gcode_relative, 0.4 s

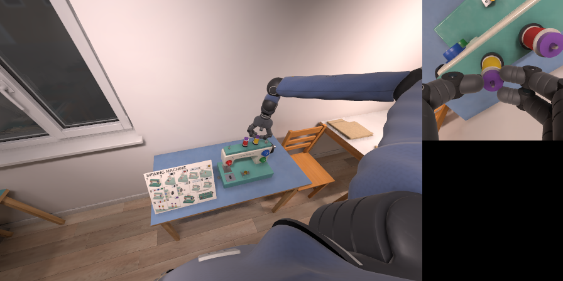R 676 -568 1082, 7 -2 -100, 71 70 4, 17, tips 0 -22 158, 15 18 160, -15 17 160. Base. Head -20 45. Camera 132 -37 1745, 66 -24 -71, -34 -94 0

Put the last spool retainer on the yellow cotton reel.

G91 G1 X0.2 Y0.3 Z1.5 A0.0 B0.0 C0.0 S17.4
M100 (thumb) 0.0 -5.4 1.3
M100 (index) 0.0 4.1 2.0
M100 (middle) 0.0 8.0 3.6
